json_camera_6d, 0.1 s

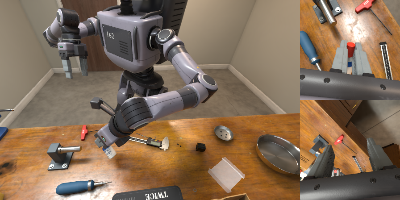R -310 -110 599, -1 94 34, 45 -29 85, 64. L -157 133 463, -60 49 63, 51 -38 77, 14. Camera 497, 2 -76 -65
{"right": {"position": [-0.310, -0.110, 0.599], "rotation": [-0.895, -0.161, 0.415, 0.445, -0.295, 0.846], "gripper": 0.064}, "left": {"position": [-0.157, 0.133, 0.463], "rotation": [-0.619, -0.785, 0.025, 0.510, -0.378, 0.773], "gripper": 0.014}}

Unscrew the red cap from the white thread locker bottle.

{"right": {"position": [-0.310, -0.094, 0.579], "rotation": [-0.870, -0.182, 0.458, 0.492, -0.283, 0.823], "gripper": 0.064}, "left": {"position": [-0.144, 0.136, 0.454], "rotation": [-0.558, -0.821, -0.122, 0.430, -0.412, 0.803], "gripper": 0.000}}
